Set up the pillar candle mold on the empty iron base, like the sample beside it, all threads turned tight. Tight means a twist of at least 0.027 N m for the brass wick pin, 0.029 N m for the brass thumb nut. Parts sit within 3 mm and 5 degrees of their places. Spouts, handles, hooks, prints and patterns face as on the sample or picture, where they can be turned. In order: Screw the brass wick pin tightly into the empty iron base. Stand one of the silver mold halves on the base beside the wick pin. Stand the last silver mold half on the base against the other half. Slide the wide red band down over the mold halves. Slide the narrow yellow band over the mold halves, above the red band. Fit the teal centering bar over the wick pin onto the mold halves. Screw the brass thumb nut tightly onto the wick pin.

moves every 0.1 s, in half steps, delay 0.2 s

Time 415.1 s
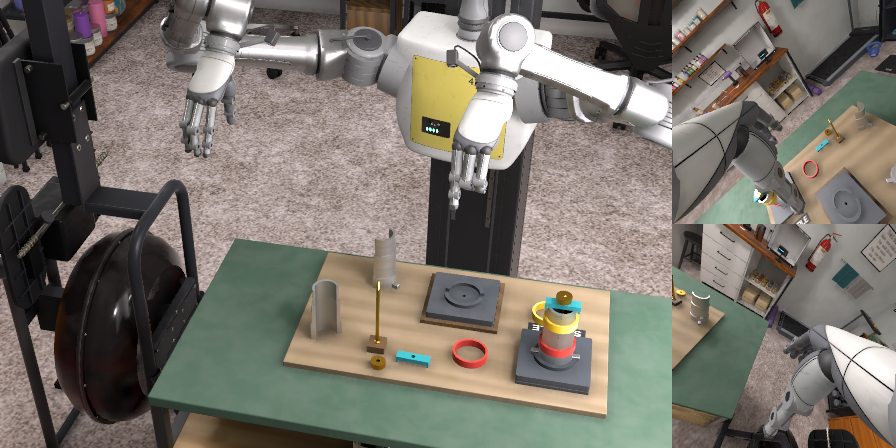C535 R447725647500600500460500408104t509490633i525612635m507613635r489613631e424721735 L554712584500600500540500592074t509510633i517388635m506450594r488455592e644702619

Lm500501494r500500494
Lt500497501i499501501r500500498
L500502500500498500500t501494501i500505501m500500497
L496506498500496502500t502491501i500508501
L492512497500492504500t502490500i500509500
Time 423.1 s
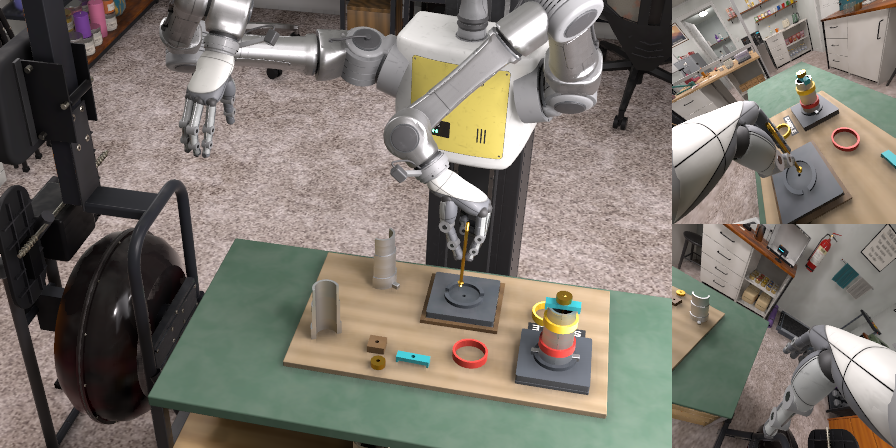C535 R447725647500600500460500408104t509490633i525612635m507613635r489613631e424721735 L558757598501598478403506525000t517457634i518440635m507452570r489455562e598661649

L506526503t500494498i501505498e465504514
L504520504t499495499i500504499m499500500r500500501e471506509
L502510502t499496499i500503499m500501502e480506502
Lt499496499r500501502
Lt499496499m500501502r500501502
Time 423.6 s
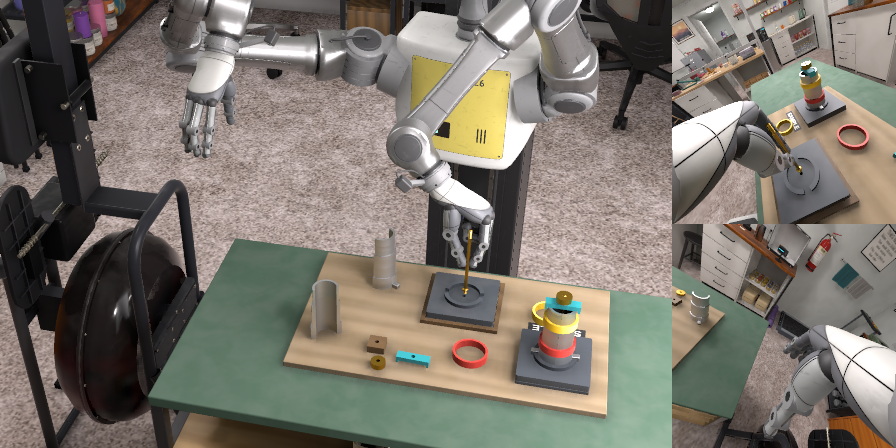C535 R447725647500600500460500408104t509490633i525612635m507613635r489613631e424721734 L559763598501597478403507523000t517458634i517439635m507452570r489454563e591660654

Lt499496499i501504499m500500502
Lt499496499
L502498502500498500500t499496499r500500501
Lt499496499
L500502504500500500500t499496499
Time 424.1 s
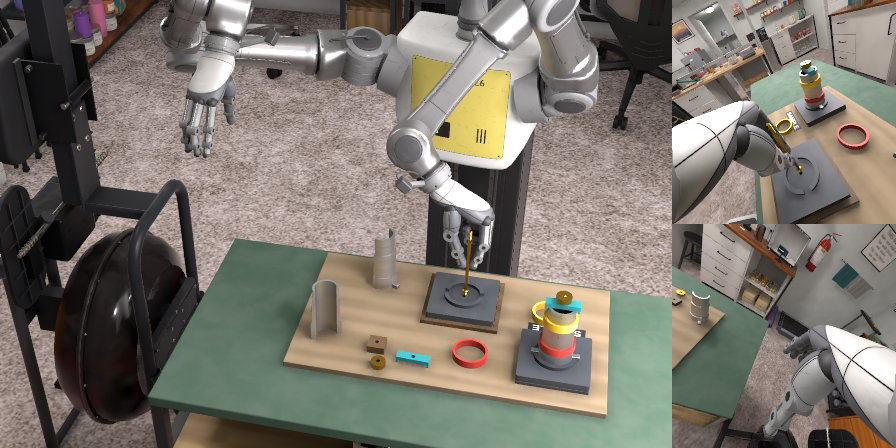C535 R447725647500600500460500408104t509490633i525612635m507613635r489613631e424721734 L559763598502598478403507522000t517458635i518439635m507452573r489455565e591660654

L498502504t499496499
Lt499496499
L502500502t499496499
L502504502t499496499e488504501
L502506502t499496498e486504503
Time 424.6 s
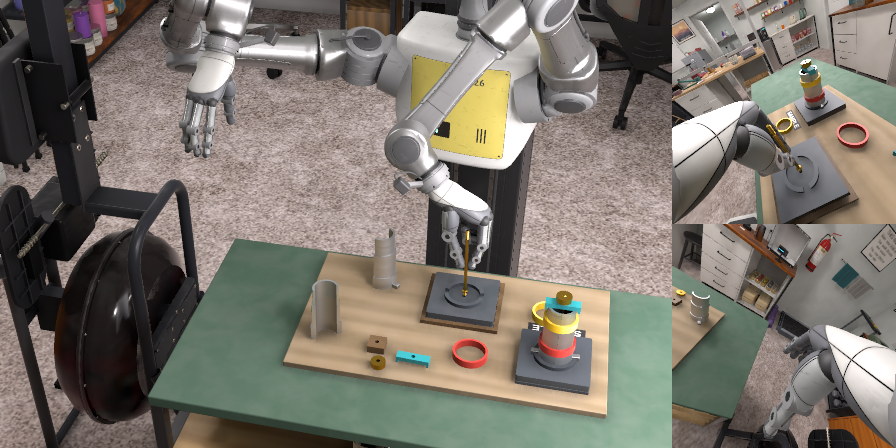C535 R447725647500600500460500408104t509490633i525612635m507613635r489613631e424721734 L559763599502598478403507522000t517458635i518439635m507452573r489455565e590661654

L502506502t499496498e486506501
L504506502t499496499e490506499
L504504500t499496499
Lt499495499i500505499
Lt499494498i500506498r500500499
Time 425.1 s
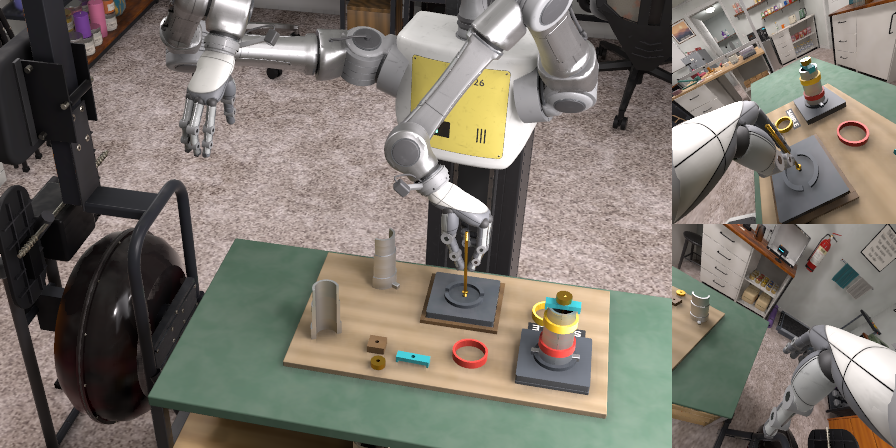C535 R447725647500600500460500408104t509490633i525612635m507613635r489613631e424721734 L559765599502597478403507522000t517458634i518439635m507452573r489455565e588661655

Lt499493498i501506498m500500499
L502500502t499492497i501507497m500500498r500499498
L502494502t499492497i501508497m500500497r500499497
L504490500t499492497m500500497
L504490500t499495498i501505498
Lt499497499i501503499m499500500r500500501
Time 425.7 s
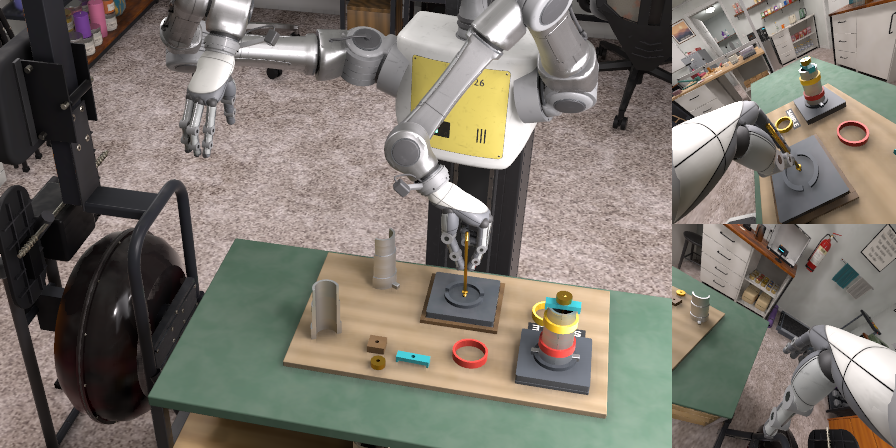C535 R447725647500600500460500408104t509490633i525612635m507613635r489613631e424721734 L559764599502598478403507522000t517457634i517440635m507452570r489454562e589660655

L502498502t499496499m500500502r500501502
Lt499496499m500500503r500501502
Lt499496499r500501502
Lt499496499m500500502
Lt499496499
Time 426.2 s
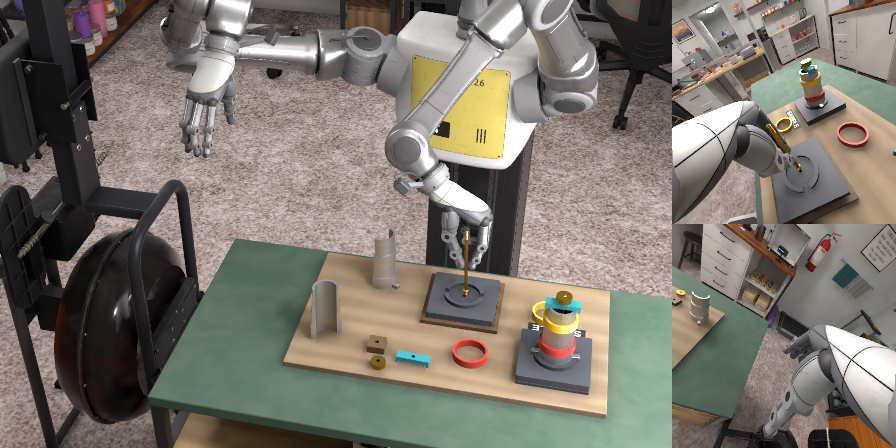C535 R447725647500600500460500408104t509490633i525612635m507613635r489613631e424721734 L559763599502598478403507522000t517458634i518439635m507452572r489455564e589660655

Lt499496499
L504498502t499496499
L504496504t499496499
Lt499496499
L504498502t499496498
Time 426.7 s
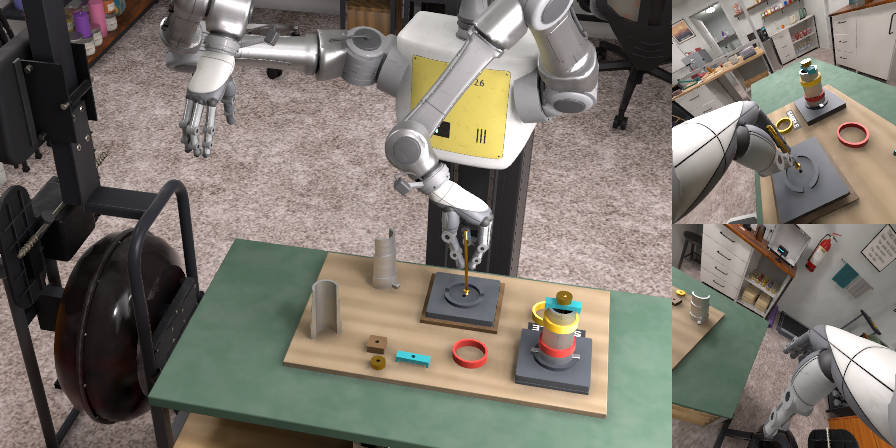C535 R447725647500600500460500408104t509490633i525612635m507613635r489613631e424721734 L559763599502598478403507522000t517458635i518439635m507452573r489455565e589660655

Lt499496498
Lt499496499
L504500500501500508500t499496499
L504502500501500514500t499496499
L506502501501500514500t499496499e514496497
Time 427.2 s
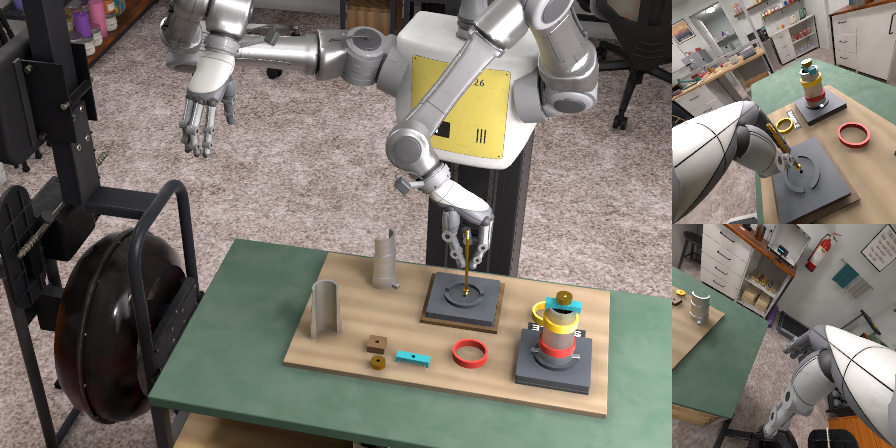C535 R447725647500600500460500408104t509490633i525612635m507613635r489613631e424721734 L559763599500598478403505523000t517458634i518439635m507452573r489455565e590660655

L504504502t499496499
L502504502t499496499
L502506502t499496499e486508499
L502506502t499496499
Lt499496498
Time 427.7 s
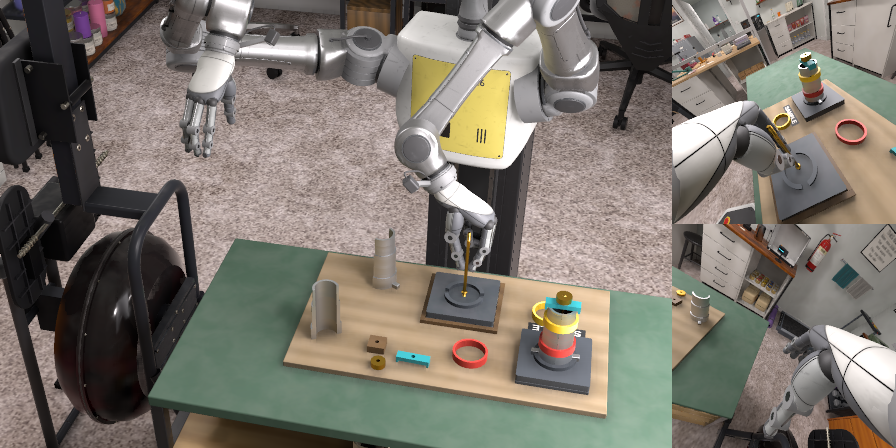C535 R447725647500600500460500408104t509490633i525612635m507613635r489613631e424721734 L559765599494598479403499522000t517458635i518439635m507452573r489455565e592659655

Lt499496498
Lt499496499
Lt499495499i500504499
L502500500500500498500t499494498i500505498
L502502500500502498500t499494498m500500499r500499499e484506502
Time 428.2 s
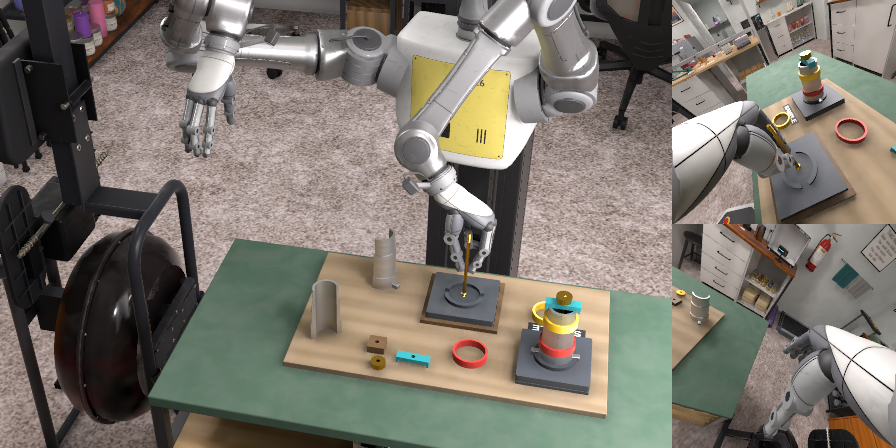C535 R447725647500600500460500408104t509490633i525612635m507613635r489613631e424721734 L559765599494598479403499523000t517458634i518439635m507452573r489455565e591659656

L504502498498536498500t499494498i501506498m500500498
L508500497498582498500t499493498r500499499e566478493
L510500499500610496500t499492498i501507498m500500498r500500498e641496443
L510502497502616498500t499492497i501509497m500500498r500500498e695536401
L506502495500616500500t499491497i502510497m500500497r500499498e720580388
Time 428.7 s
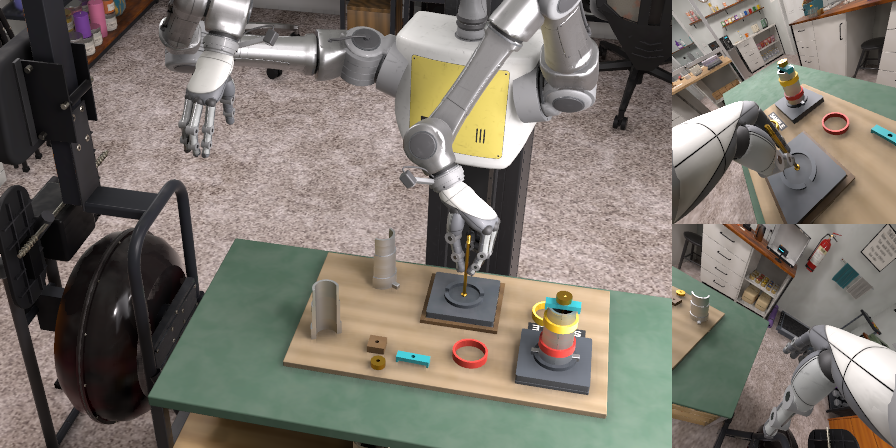C535 R446725647500600500460500408104t509490633i525612635m507613635r489613631e424721734 L559766599489598482424503565000t517457634i517439635m507452571r489454563e604656653

L504500496498618502500t499489496i502511496e725618400
L504500496498616502500t499488496i502512496m500499498r500499499e708632430
L503498494496616502500t499487496i502514495
L501500494496616502500t499487496r500500499e628584495
L502500496498616502500t500486495
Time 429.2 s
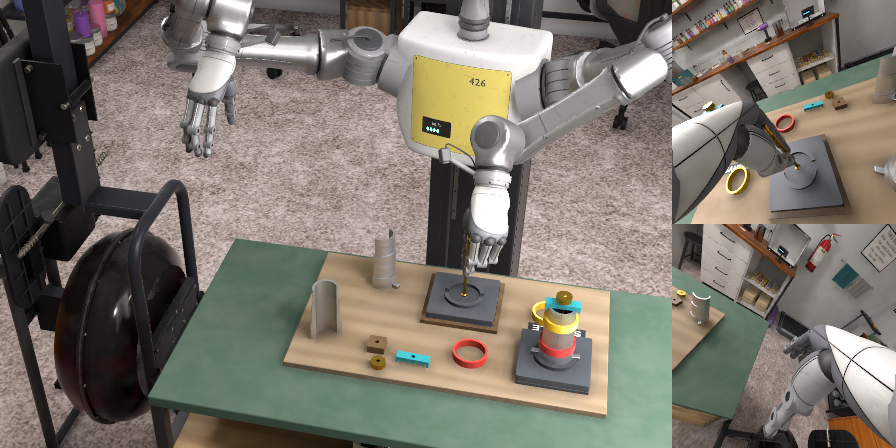C535 R447725646500600500460500408104t509490633i525612635m507613635r489613631e424721735 L560766598481598500516503599000t517457634i517440635m507451568r489453561e655680634

L502500496500594504500t499487495
L500500498499566506500t499488495
L500500500498548504500t499488495
L500498498498544502500t499487495e464468504
L500498496498542500500t499488496
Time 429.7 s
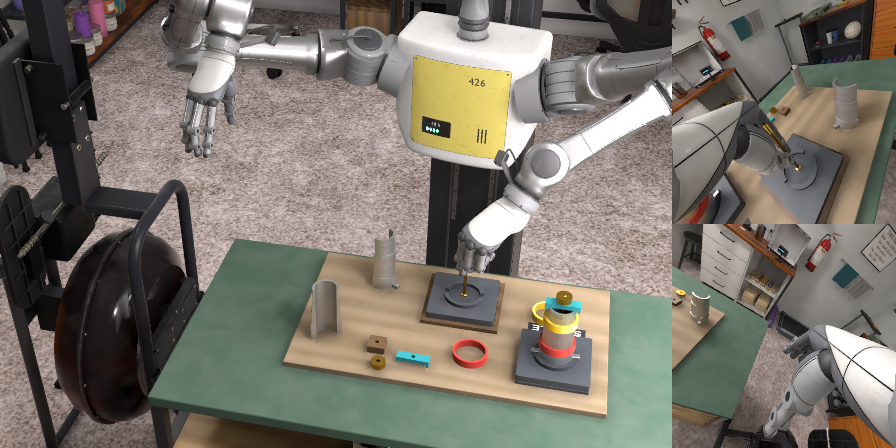C535 R447725646500600500460500408104t509490633i525612635m507613635r489613631e424721735 L560766597484598512579506561000t517456634i517439635m507451568r489453560e663682638

L498500498498548500500t499487496
L500500500500562500500t499486495
L500500500502572500500t499486495
L500500500502584500500t499486495e468584443
L496498502500600500500t499487495
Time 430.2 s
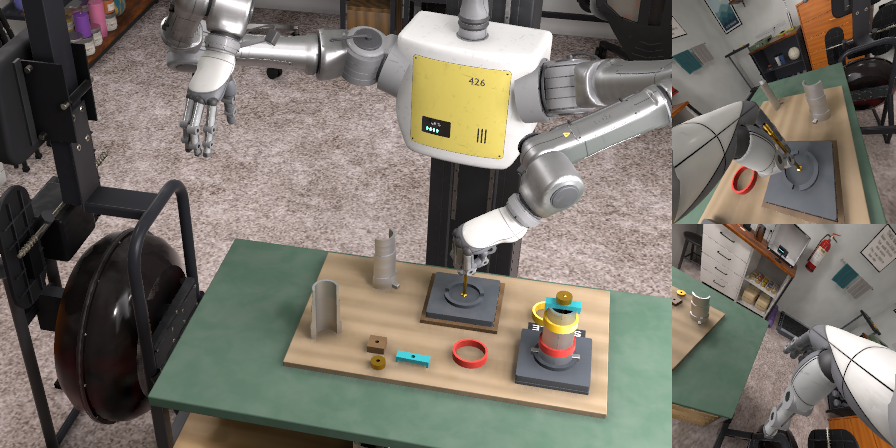C535 R447725646500600500460500408104t509490633i525612635m507613635r489613631e424721735 L559766597491598517598506517000t517457634i517440635m507451568r489453560e664695630

L496498504502612500500t499487495e403570438
L496500504502618500500t499487495
L497500506502618500500t499487495e364546454
L499498508502618498500t499487495
L501498508500618496500t499487495e359522481
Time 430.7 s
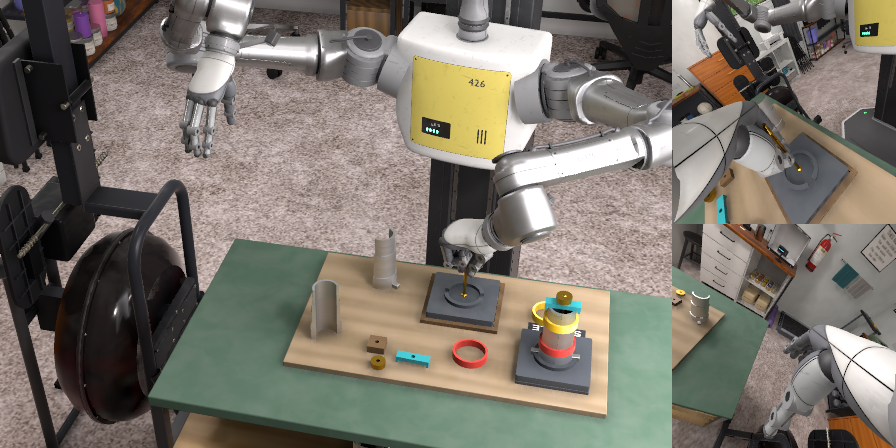C535 R447725646500600500460500408104t509490633i525612635m507613635r489613631e424721735 L559766597507598518570507429000t517457634i517440635m507451568r489453560e641710616

L501500508500618496500t499486495e369512494
L503500508500618496500t499486495e380486509
L505498508498618496500t499486495e388440528
L507498507498598496500t499486495e413430533
L507496505500554496500t499486495e450460521
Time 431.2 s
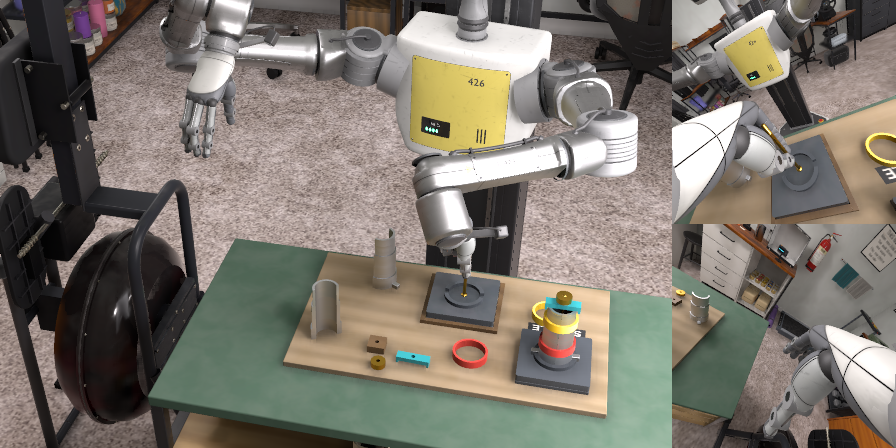C535 R447725646500600500460500408104t509490633i525612635m507613635r489613631e424721735 L558766598518598502474507404000t517458634i518441635m507451568r489453560e612707616

Lt499485495
L508500499t499485495
Lt499485495
Lt499487496i502509497
Lt497498500i500495502m500501502
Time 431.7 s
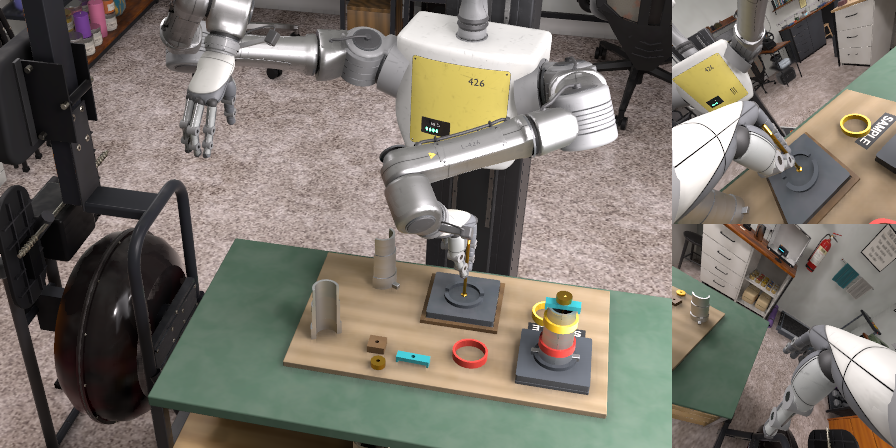C535 R447725647500600500460500408104t509490633i525612635m507613635r489613631e424721735 L558766598519598498452507412000t517458634i518442635m507451568r489453560e607701619

Lt495519503i499480504m500500502r500501503
Lt492542501i498460502m499500506r500501506
L506498501498500498500t494540499i499460499m499500507r500503509
L504498500t495531496i500474497m500501505r500502508
L502498500t498516496i500485496m500501505
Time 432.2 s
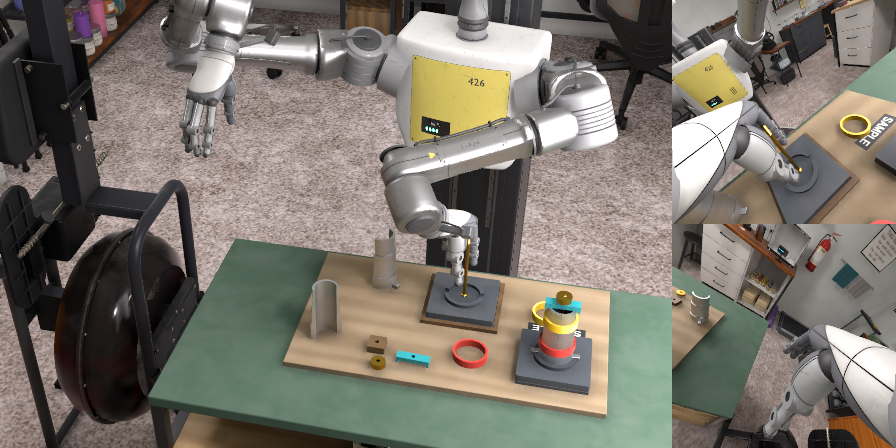C535 R447725647500600500460500408104t509490633i525612635m507613635r489613631e424721735 L559766598520598497452507412050t511494637i516403638m507452574r489455566e607701619

Lm500501505
hold
L504498502500482500500t501495501i500500499
L504498500500444500500t501491501i500503500
L504500498500414500500t502489501i500506500e530504495
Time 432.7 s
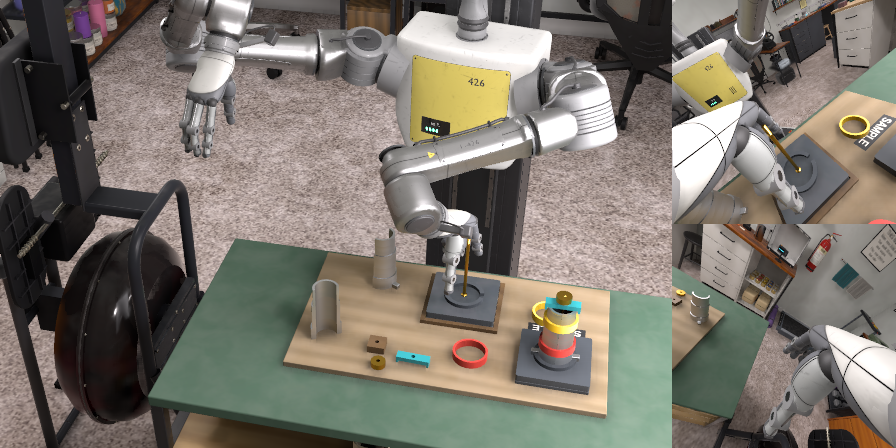C535 R447725647500600500460500408104t509490633i525612635m507613635r489613631e424721735 L559766598520598498456507410069t509509633i516394636m507453580r489456571e607701619

L504500496500402500500t502489500i500504499
L504498496500398502500t502490498i500501498
L506496497500396502500t502490494e607524485
L508496497500398502500t503490492i500503499e631546486
L508498497500398502500t503491491i500507496e640558493
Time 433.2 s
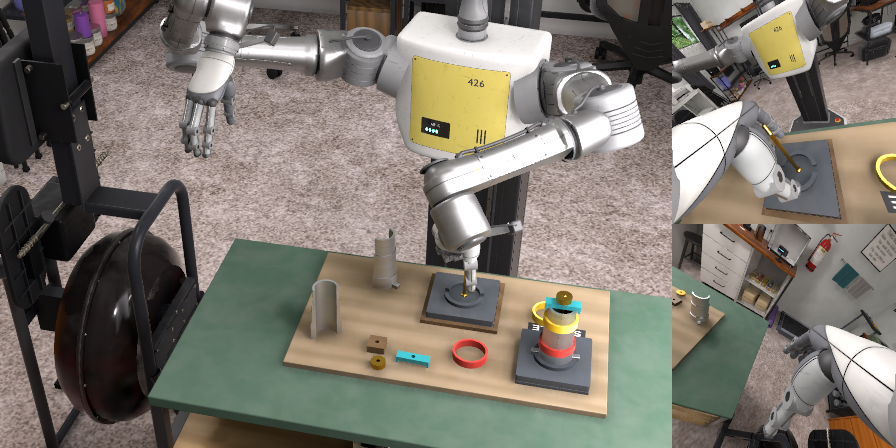C535 R447725647500600500460500408104t509490633i525612635m507613635r489613631e424721735 L559766598516598513537507407046t512490632i516402636m507453580r489456571e623702617

L508498497500398502500t502491494i500510493e634540510
L506496499498398502500t502491497i500510490
L506494501498398502500i500509492
L506496503498396504500i501509495e592452551
L506496501498402504500i501509499
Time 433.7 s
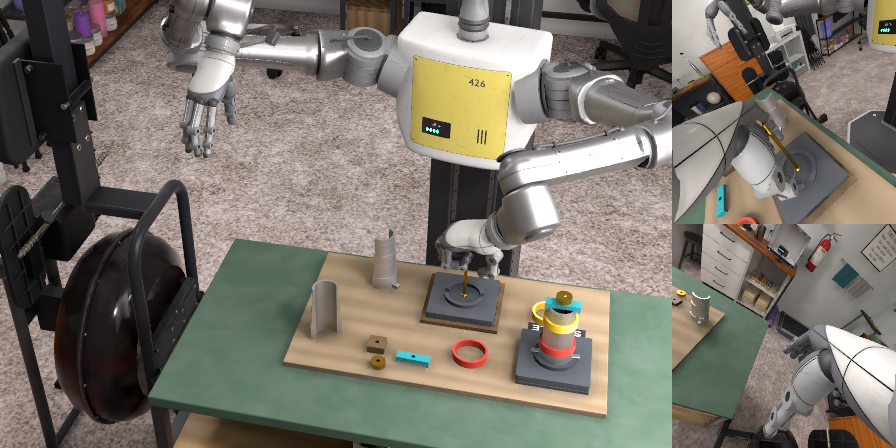C535 R447725646500600500460500408104t509490633i525612635m507613635r489613631e424721735 L559766597501598520596505471024t515476623i517417625m507453580r489456571e655706621

L504496502498418502500t500499500i501510500
L502496504498430502500t501497500i501510500e517432543
L502498504498436502500t501496500i501506500
L503496506498442502500t501495500i501504500e503454528
L503498510498446502500t501495500i500502500e517504508
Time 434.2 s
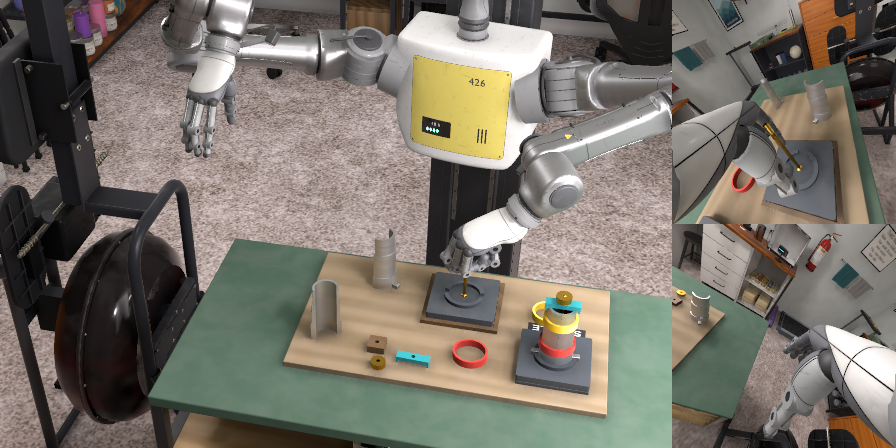C535 R447725646500600500460500408104t509490633i525612635m507613635r489613631e424721734 L560766597487598515591506542014t516472622i518431624m507453580r489456571e665689634

L503498508498446502500t501495500e523534494
L504500504500436500500t500498499i500502499
L502498504500418500500t500496499i500506498m500500498r500500499
L501498506498404502500t500498500i500501500m500500499r500501500
L499496506498400502500i500499501m500500501r500500501e425480472
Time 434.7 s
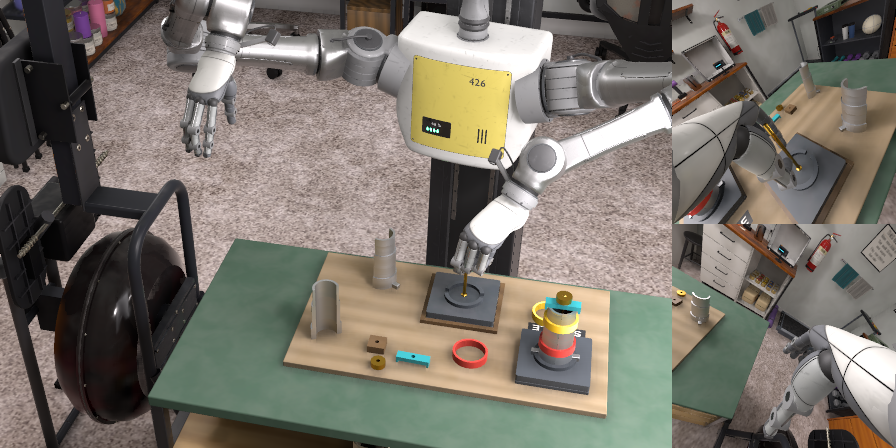C535 R447725646500600500460500408104t509490633i525612635m507613635r489613631e424721734 L560766597481598506554505584006t517466622i519435623m507453580r489456571e668693633

L499498506498400500500r500500501
L499498506500398498500m500500501
L499498506500398496500e363460482
L501498506500398496500
L501498508500414496500e381472498
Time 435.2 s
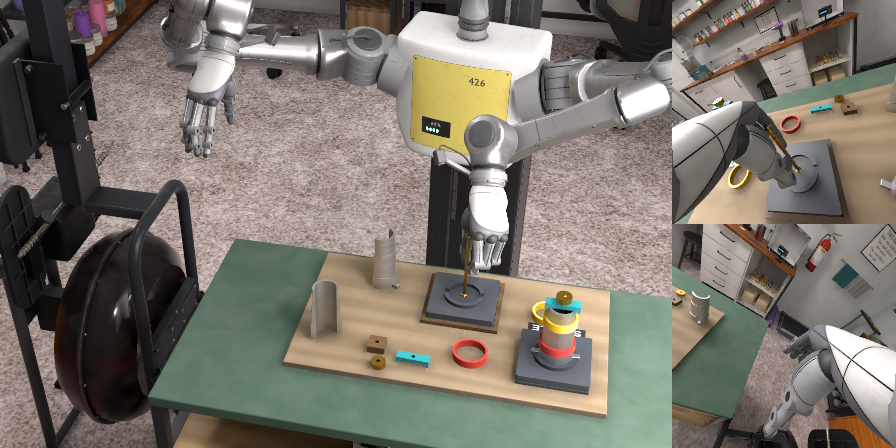C535 R447725646500600500460500408104t509490633i525612635m507613635r489613631e424721734 L560766597483598488468506594005t517465622i519434624m507453580r489457572e644686627

L501498506500442496500
L502498504502462498500
L502500504502470498500
L502500504502472498500
L500498502500474498500
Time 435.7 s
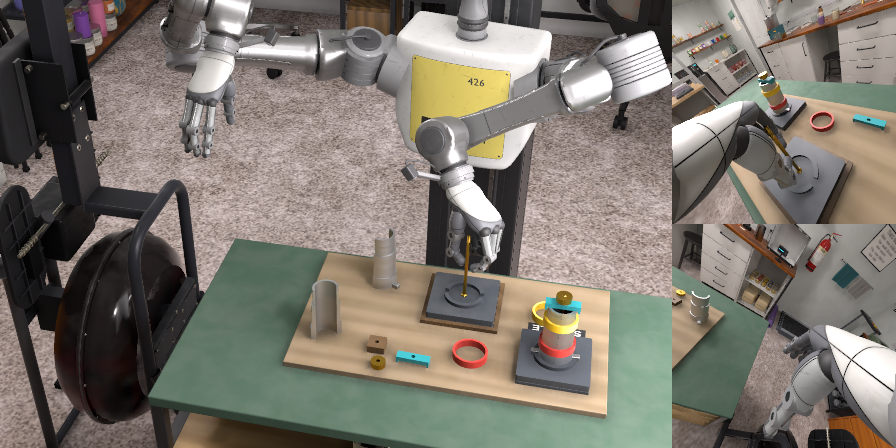C535 R447725647500600500460500408104t509490633i525612635m507613635r489613631e424721734 L560766598492598481425507566005t517465622i519434624m507453580r489457572e625682626

L497504506502474498500e441460530
L499504506502466498500e380390599
L502496502500440500500e319376652
L502484498496424500500t500498500i500503500e323430635
L498488498496446500500t501495500i501506500e391484572
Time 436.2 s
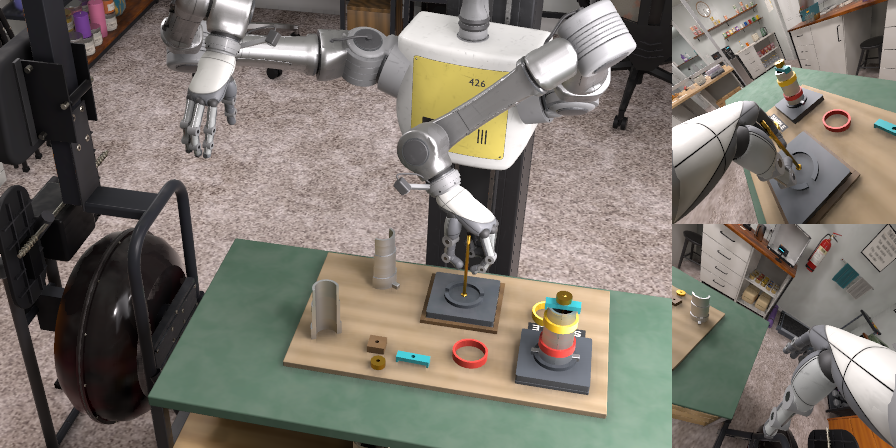C535 R447725647500600500460500408104t509490633i525612635m507613635r489613631e424721735 L560767598500598481408507538005t517465622i519434624m507453580r489457572e601665643

L502496498e458504521
L508502499502496500500t501495500i501506499e490504499
L506500501t501495500i500506499
Lt500498499i500502499r500500499
Lt500494497i500504497m500500498r500500498
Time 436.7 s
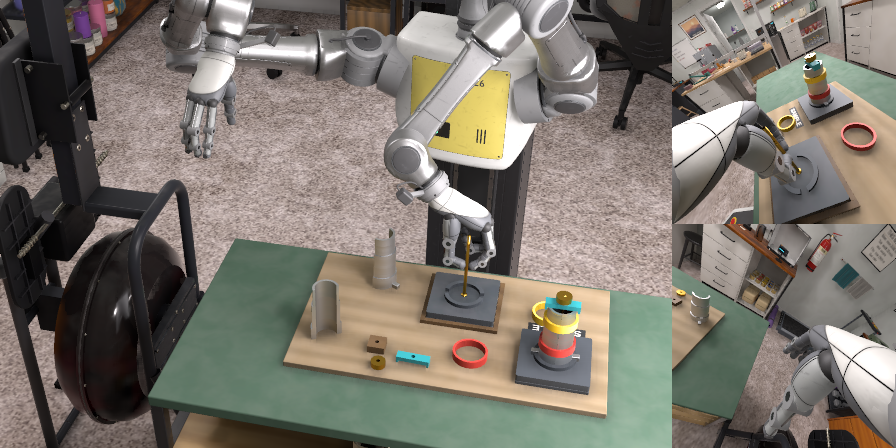C535 R447725646500600500460500408104t509490633i525612635m507613635r489613631e424721734 L560766598504598480401507515000t518461623i520442624m507453580r489457572e588662653

Lt501491496i502508495m500500496r500500497
Lt501490496i502510494r500500497
Lt501490497i502509495m500500497r500500497
Lt500490497m500500497r500500497
L504498502500510500500t500490497m500500497r500500497
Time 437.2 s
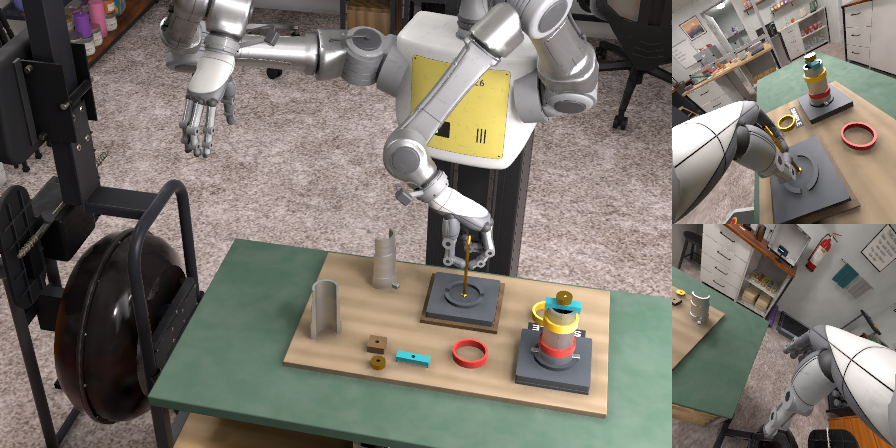C535 R447725647500600500460500408104t509490633i525612635m507613635r489613631e424721734 L559766598504598480401507515000t518459622i520442623m507453576r489456568e587663652

L506496499500550500500t501490496m500500497r500499497
L508496499500590502500t501490496m500500497r500499497e571466507
L510498501500610502500t501490496m500500497r500499497e631484464
L508500501500614502500e686526414
L506500499502614502500t501490496m500499497r500499498e718574391
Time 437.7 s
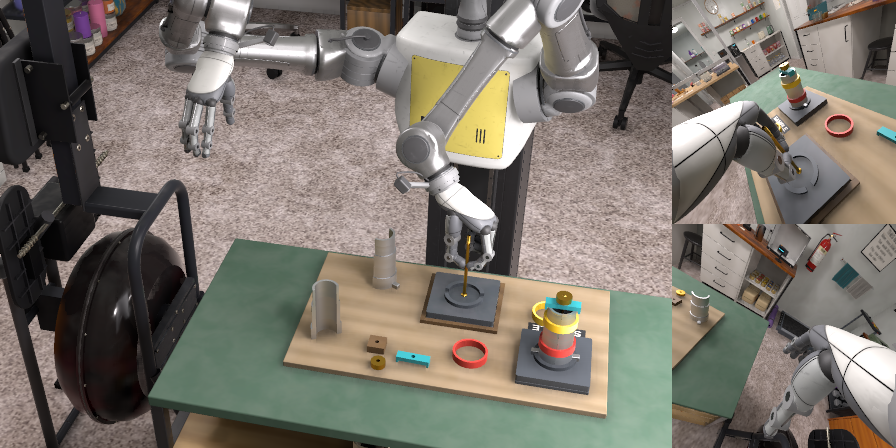C535 R446725647500600500460500408104t509490633i525612635m507613635r489613631e424721734 L560766598494598481422507562000t518459622i521442623m507453571r489455563e602658652

L504500500500614504500t501491497e725612400
L504498500498614504500e710620434
L506496497498614504500
L504498498500614502500e643580499
L504498498500610502500
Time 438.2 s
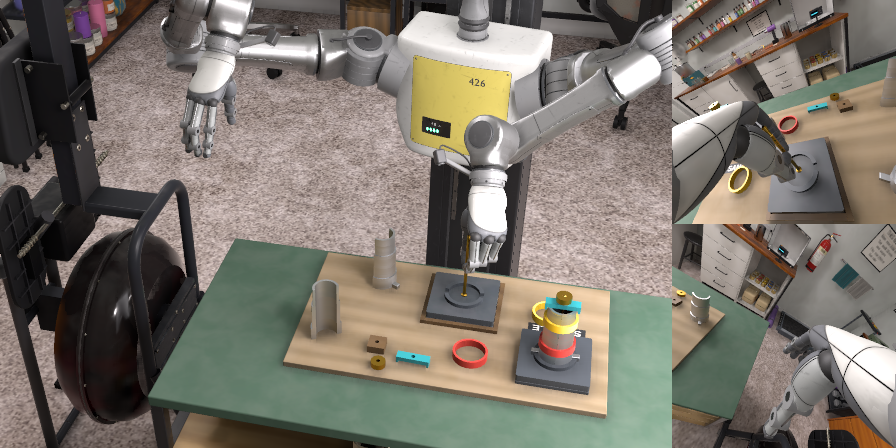C535 R447725646500600500460500408104t509490633i525612635m507613635r489613631e423721735 L559766597482598496511506599000t518458622i520442623m507452568r489454561e653680634

L504498498500584504500
L504498500500558504500
L502498502500544504500
L502498502500542502500
L504498500500542502500
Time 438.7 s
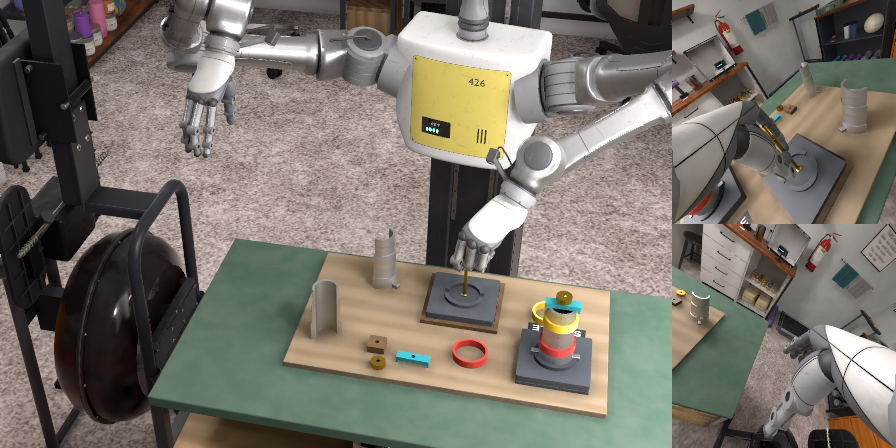C535 R447725647500600500460500408104t509490633i525612635m507613635r489613631e424721735 L559766598483598509571506570000t518457622i520441623m507452568r489454561e665685637

L504496496498538500500t500493497m500499499r500499499e462464506
L502496498498536500500
L502498502500538500500t500493497i501512494
L504498502502538502500
L504498500502538502500
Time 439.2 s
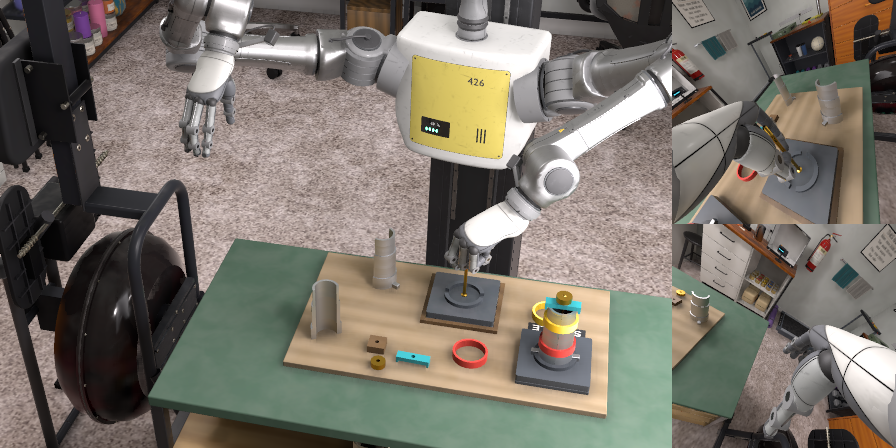C535 R447725647500600500460500408104t509490633i525612635m507613635r489613631e424721735 L559766597487598514591506541000t518458622i520441623m507451567r489453560e662683636

L502498502500538500500
L502498500500556498500e482560460
L500498500500586500500
L500498500502606502500t500493497i502511494e421574436
L500498502504614502500t500493497
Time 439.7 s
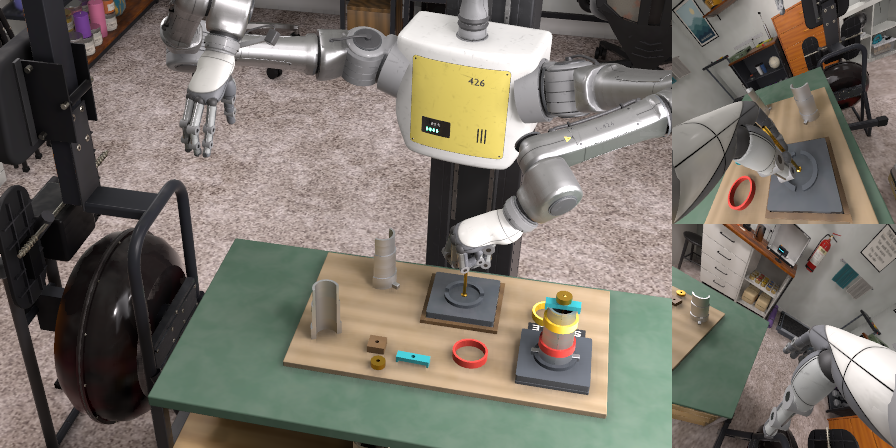C535 R447725647500600500460500408104t509490633i525612635m507613635r489613631e424721735 L559766597496598518600506495000t518458622i519441623m507451567r489453560e661699626

L498498504502616500500t500493497e376552449
L500498504502614500500t500493498
L500498504502614498500t500493498e362532472
L501498506502614498500t500493497e366516486
L501498506500614498500t500493497e377508497
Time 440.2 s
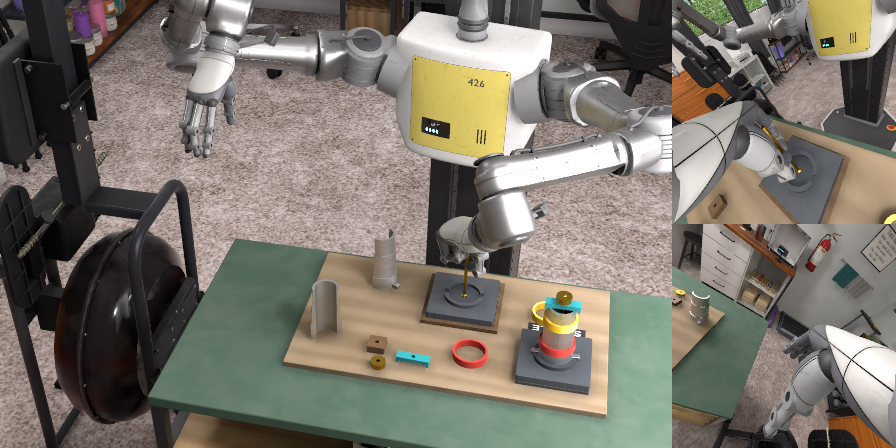C535 R447725646500600500460500408104t509490633i525612635m507613635r489613631e424721735 L559766598513598515549507413000t518458622i519441623m507451567r489453560e633711614

L501498506500614498500t500492497i502511494e389480512
L503498506500612498500t500492497e395436531
L505496508498612498500t500492497e412418539
L505496506498584498500t500496499i501505498e443442532
L504496504500540498500t500499500i500499500e468472517
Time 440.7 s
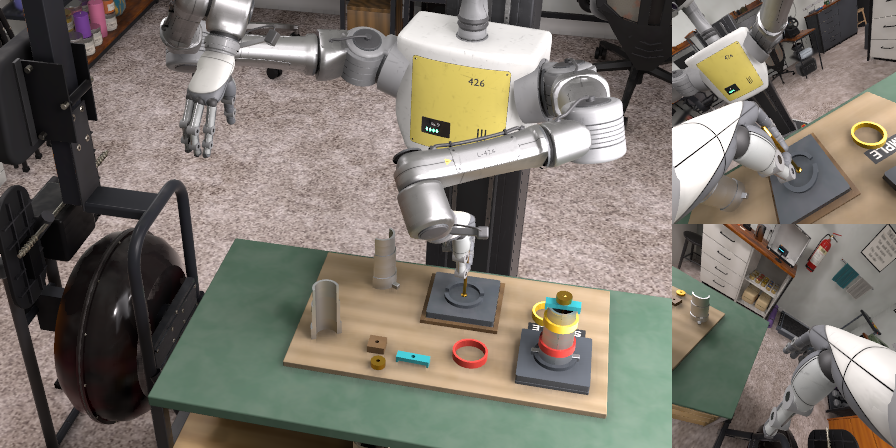C535 R447725647500600500460500408104t509490633i525612635m507613635r489613631e424721735 L559766598519598497452507412000t518459622i519442623m507451567r489453560e608701618

L504498502500508498500t500500499
L504498502498496500500t500500499e485490506
L502500502498494500500t500500499i500499500e486492505
L502498502500490500500t500501500i500498500
L502498500500464500500t499504500i499494500m500500501r500501501
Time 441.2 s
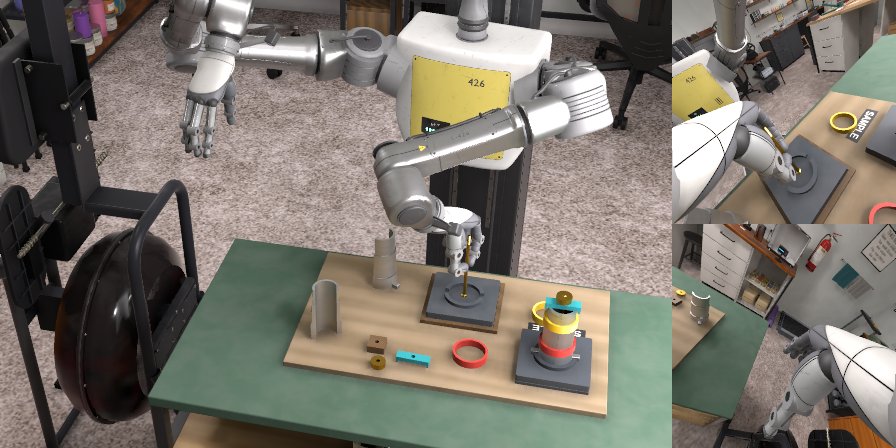C535 R447725646500600500460500408104t509490633i525612635m507613635r489613631e424721735 L559766598519598494439507421000t518461622i519440623m507451567r489453560e604695622

L504500498500426500500t499505500m500501506r500502505
L504500496500400500500m500502508r500501506
L504500496500390502500t500501500m500502508r500501506
L504498498500390502500r500501506e594528478
L506498497500388502500m500501503r500501505e626544477
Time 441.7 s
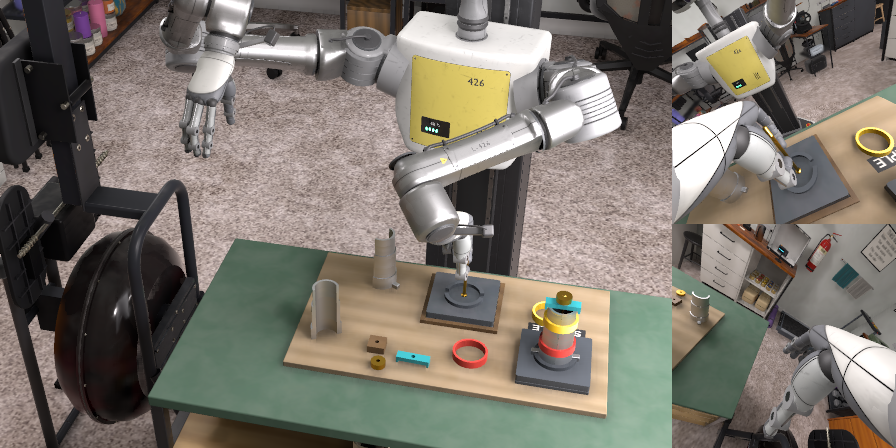C535 R447725646500600500460500408104t509490633i525612635m507613635r489613631e424721735 L559766598520598506498507400006t517466622i518434623m507453575r489455566e611698619

L508498497500388502500m500500502e645554483
L508498497500388502500m500500502e650552496
L508496499500388502500m500499502e646538513
L508496499498388504500
L506496501498388504500
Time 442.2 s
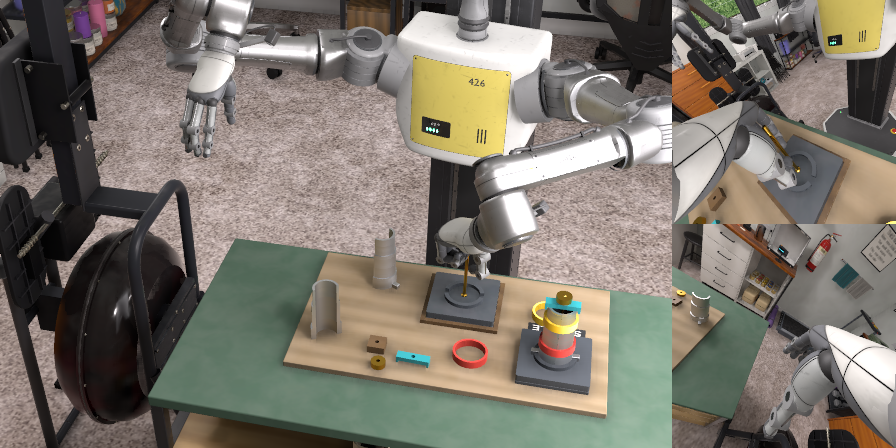C535 R447725646500600500460500408104t509490633i525612635m507613635r489613631e423721735 L559766597507598520582505444005t517465622i518434624m507454579r489456571e646707618

L506496501498388502500e589440559
L506496503498402502500
L504496504498426504500
L502498504498440504500e508438537
L502498504498446502500e497442532
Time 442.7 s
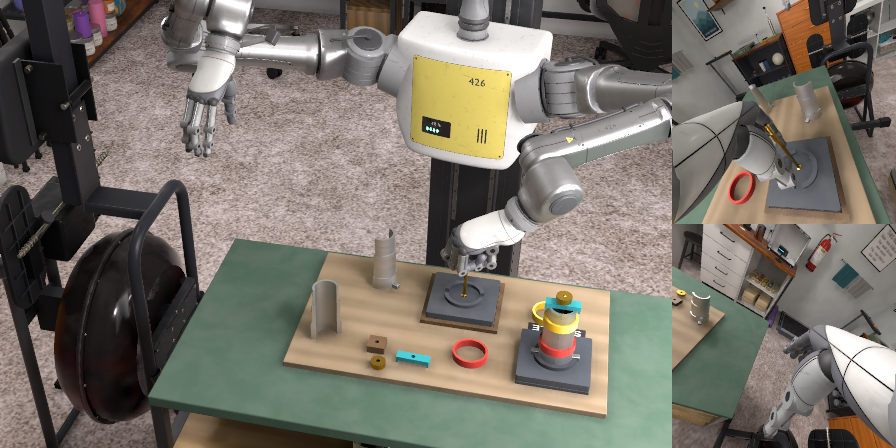C535 R447725647500600500460500408104t509490633i525612635m507613635r489613631e424721735 L560766597490598517596505527005t517465622i518434624m507453580r489456571e666695631

L503496508498446502500e508478517
L501498510498444500500e524526497
L503500508498440502500e526556483
L502500504498436502500e512552479
L502498504498422502500
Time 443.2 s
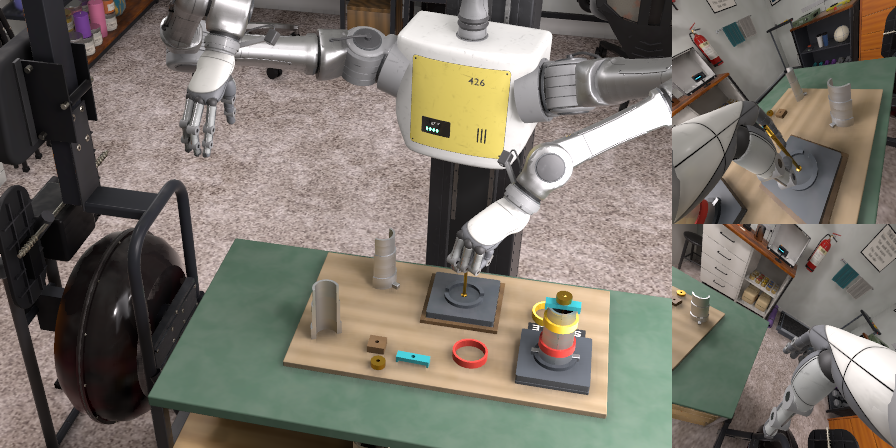C535 R447725647500600500460500408104t509490633i525612635m507613635r489613631e424721734 L560766598483598509571506570005t517465622i518434624m507453580r489456571e669693634

L501498506500404500500
L499496508500392500500e408480463
L497498508498390500500e378462467
L497498506498390498500e358456473
L499498506500390496500
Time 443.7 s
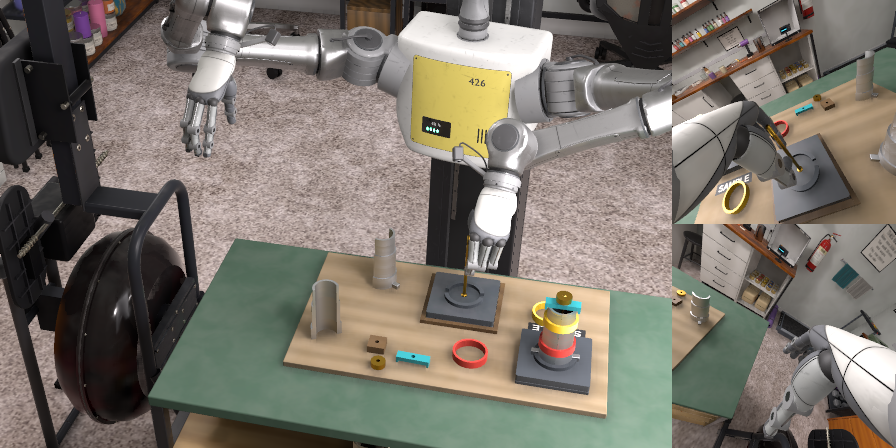C535 R447725647500600500460500408104t509490633i525612635m507613635r489613631e424721734 L560766598480598493495506600005t517465622i518434624m507453580r489456571e655693627

L499498506502390496500e349458496
L499500508502392496500e358462507
L499498508500420496500e393468515
L497504510502456496500e419458529
L494512515506478495500e386398586
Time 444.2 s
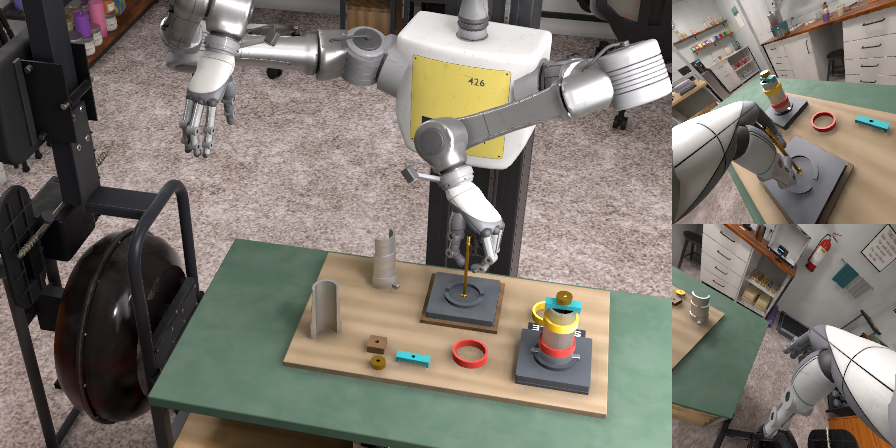C535 R446725647500600500460500408104t509490633i525612635m507613635r489613631e424721734 L559766598494598480419506558005t517465622i518434624m507453580r489456571e623683626

L502498504502480498500e365366635
L508480495496478500500e402412605
L508482495496478502500e454474543
L506498495500480500500e471502509
L504502498502480500500e465504510
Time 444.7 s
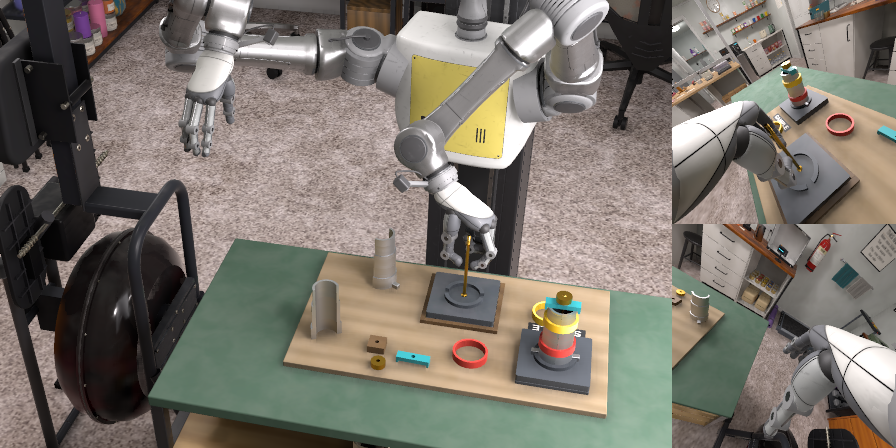C535 R446725647500600500460500408104t509490633i525612635m507613635r489613631e424721735 L559765599498598479409507541005t517465622i518434624m507453580r489456571e601663646

L502500502500480500500e457502517
L500496504500480500500e458500521
L500496504500480500500t500499500i500501500e459504516
L500498502500482500500t501496500i501504500e465506512
L502500500500486500500i501505500
